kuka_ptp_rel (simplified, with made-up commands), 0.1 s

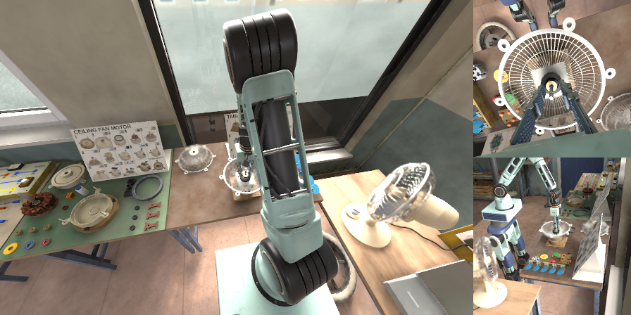R joints -14 34 -17 119 18 30 -16, 445 -5 144, -1 0 -100, 0 100 0, 36. Torso joints 455. Base. Camera -3 121 789, 65 -12 -75, -18 -98 0

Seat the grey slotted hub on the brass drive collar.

PTP_REL {A1 -0.31, A2 -0.75, A3 -0.36, A4 0.06, A5 -0.37, A6 0.67, A7 0.32}
